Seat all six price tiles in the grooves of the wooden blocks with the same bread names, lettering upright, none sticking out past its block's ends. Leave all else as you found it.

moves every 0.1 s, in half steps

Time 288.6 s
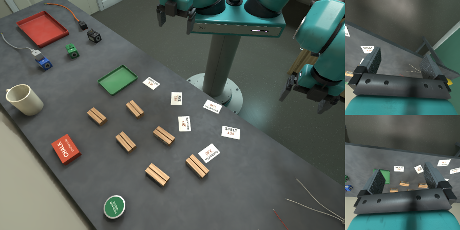C557 R504606410500600499590500457094 L593619338500600501590500456094

R500500500500500500460 L500500500500500500478
R500502494501498498460 L495502502
R502504486500496494460 L484506507
R504506469502490486460 L470512511
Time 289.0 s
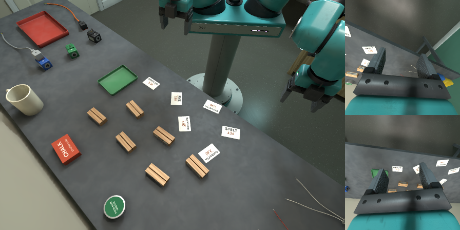C557 R504606408504600500591497459070 L590620339500600500590500456072

R508510454502484479460 L452518517500502500500
R509516435503478471463 L431528526500504500500
R511520418502472464500 L416534533
R514522402498468456500 L403538538500504500500
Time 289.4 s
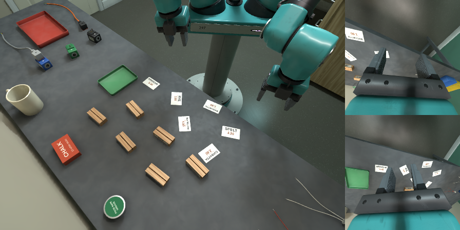C557 R506610392527596504594475476034 L574626345500600500589500454072

R514524389494464450500 L396540540
R514524389492464449500 L395542542500504500500
R513520398491468453500 L396542540
R510516416489476459500 L405540537499504502500
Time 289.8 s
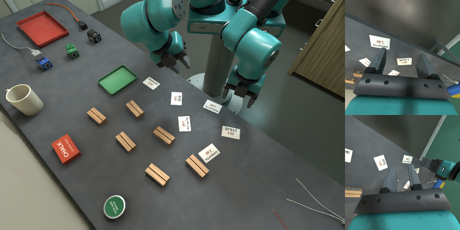C557 R509614369557581510582442501028 L551636354501600500588499452072

R508514432490482466500 L421540531
R505510450493486475500 L438536525
R505506467496492483500 L454530518500502500500
R501502481497496490500 L472520510
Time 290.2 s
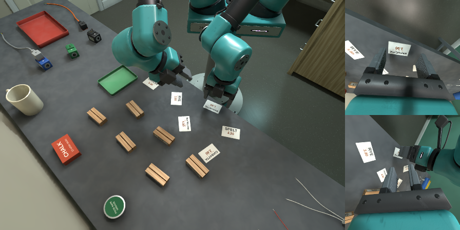C557 R510616359569571512570430511028 L539643359500600500587500450072

L487512506
R500500500 L497506501
hold
hold
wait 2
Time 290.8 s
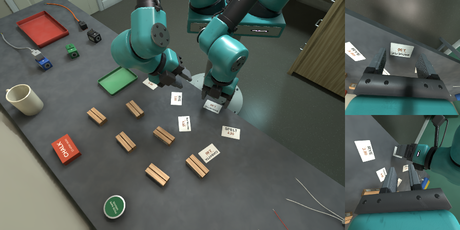C557 R510616359570571512570429512028 L538644360500600500587500450072

hold
hold
L499510502
L499518504
L499524504503500499500
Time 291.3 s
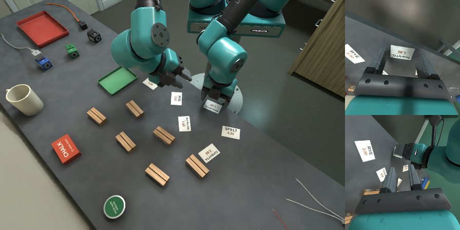C557 R510616359570571512570429512028 L538647360500600500587500450072

L499524502
L500524500
L500520500500500500497
L500516500
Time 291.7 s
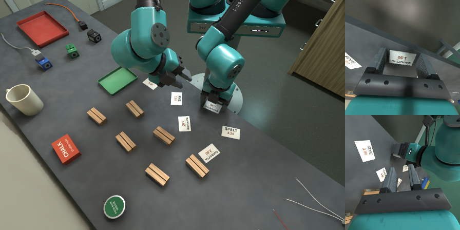C557 R510616359570571512570429512028 L538652360501600501587500450069

L500510500
L500504500500500500497
L500502500
L500504500500500500497
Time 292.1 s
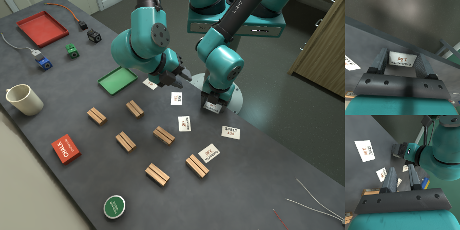C557 R510616359570571512570429512028 L538652360501600501587500450064

hold
L500504500500500500497
hold
L500504500500500500497
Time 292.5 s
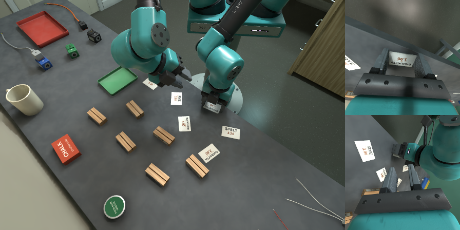C557 R510616359570571512570429512028 L538652360500600501587500450060

hold
R498500499
R489502496 L500498500
R477502493 L500488500500502500500
R463504490 L496474499499504504500
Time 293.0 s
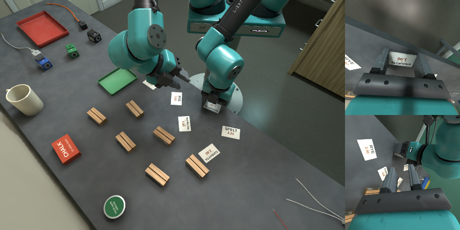C557 R507617358570571512570429512028 L538651360500600501586500450059

R454506486 L490464498499508508500
R451510482 L477460497497516514500
R457510485 L463456496494526521500
R473508491 L449458492490536530500
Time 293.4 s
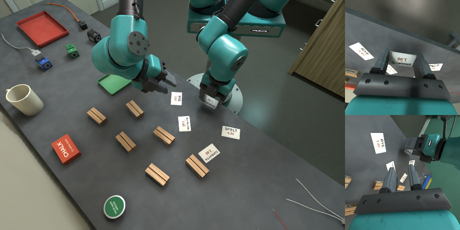C557 R497618355570571512570429512028 L533643360490599498579507439059

R489506496 L439464491485542537500
L435466491479546541500
R500502500 L435468491477544540500
L435468489474542539500
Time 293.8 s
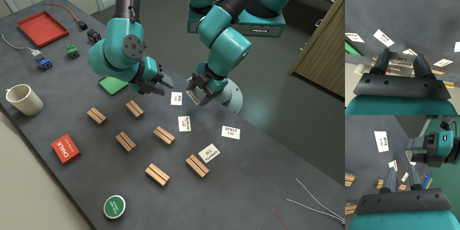C557 R496619354570571512570429512028 L519635358460591493551516415059

L439470491472538536500
R504502500 L445470493472534532500
R506504500 L453474494474530528500
R506506500 L463480496478522523500
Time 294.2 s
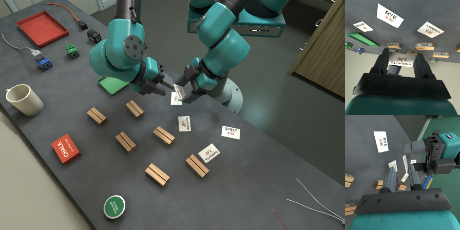C557 R497620354570571512570429512028 L507629356437577489523506403059

R504506501 L476486495485514516500
R504504501 L486492497492508510500
R502502501
R502502501
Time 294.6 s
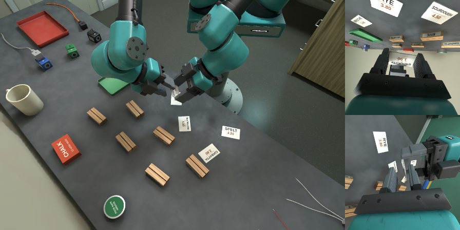C557 R497621354570571512570429512028 L503627355430571488517500401059

R502502501 L500500500
hold
hold
R506504500500500500490
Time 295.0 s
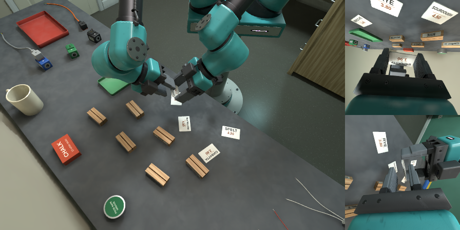C557 R498621355570571512570429512028 L503627355430571488517500401059

R514508502500500500486
R518510503
R516512504
R512512503
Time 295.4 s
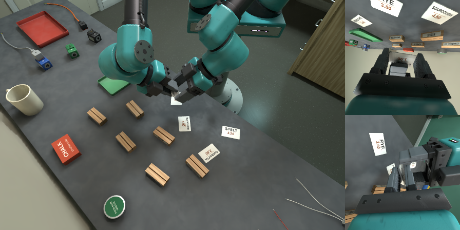C557 R501623355570571512570429512014 L503627355430571488517500401059

R508510501500500500486
R504506500
R502502501
hold
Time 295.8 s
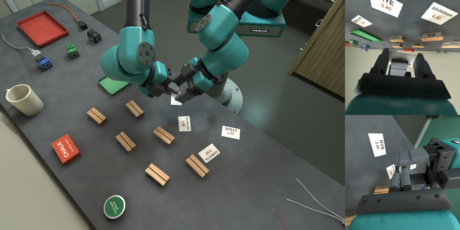C557 R502624355570571512570429512001 L503627355430571489517500401059

hold
L500498500500500500513
R500498500
R498498499499500502500 L502496501
R492498499497498503500 L508496501
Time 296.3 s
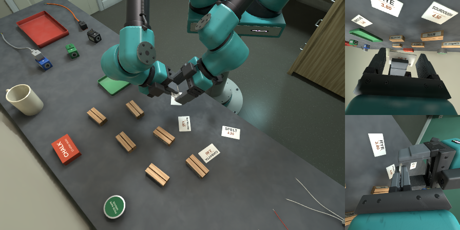C557 R502624355569571512570430512001 L503627356430571489517500401072

R484500498492496510500 L516494498503498499500
R475504498489494517500 L524492494506494496500
R464508498482490527500 L535496488513488490500
R453512498477486536500 L544502481521480485500
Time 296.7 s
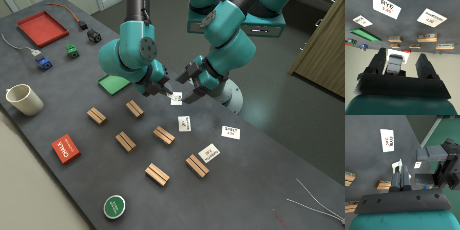C557 R496625355559580508577440521001 L509625354434574489522505402072

R445516497473482545500 L554512472527472481500
R439520497472478553500 L560520464529464475500
R436522498472476558500 L565528457532458470500
R436522498474474559500 L565530455532454468500
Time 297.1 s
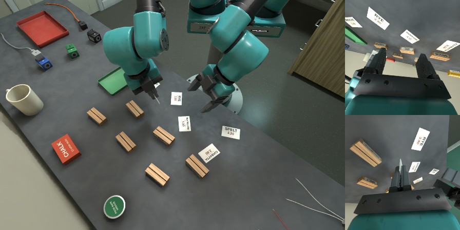C557 R483629355525597497588479543001 L522629347451587492548519414072

R443520497479476552500 L563530456528452468500
R451518498483480547500 L561528460523454470500
R456520497485482542500 L560530459519454469500
R464520498490484537500 L562530458517450468500
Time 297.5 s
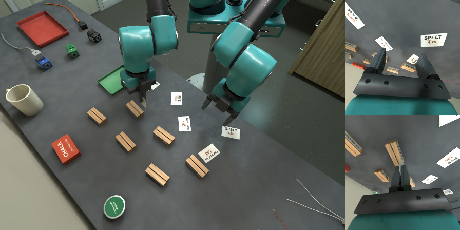C557 R472633354491598485580516557001 L535635337475597496579518441072

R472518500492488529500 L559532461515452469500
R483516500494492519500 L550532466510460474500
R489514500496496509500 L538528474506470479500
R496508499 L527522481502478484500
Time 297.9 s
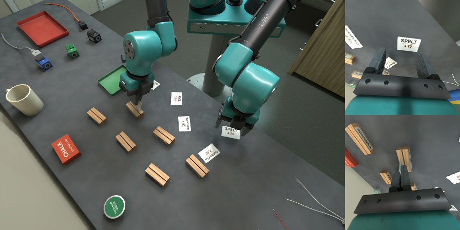C557 R468637354477595480573530562001 L547642330495600500595504469072

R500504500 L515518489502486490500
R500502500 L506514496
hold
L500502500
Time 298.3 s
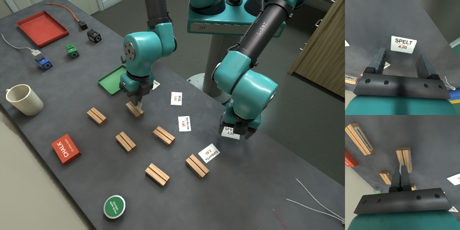C557 R467638354477595480573531562001 L549645328500600501597500475072

hold
hold
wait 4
R493506506497500501500 L499508502
R489512511 L500516504
